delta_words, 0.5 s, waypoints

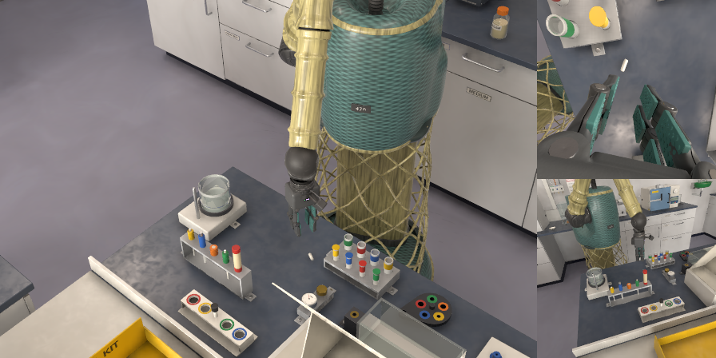R 28 1434 1414, 0 100 1, -92 0 -38, 32. Base. Camera 1556, -3 67 74, 100 5 0

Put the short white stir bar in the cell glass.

R right 20 down 76 near 14 tipaway 0 B500500500
